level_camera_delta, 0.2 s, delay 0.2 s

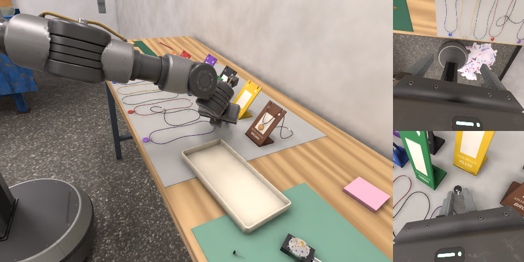R 114 424 681, 24 70 67, 94 0 -33, 23. L -293 149 879, 0 100 0, 33 0 -94, 110. Camera 1301, 4 57 82, 100 -7 0

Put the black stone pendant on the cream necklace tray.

R501499501500500500496 L500500500
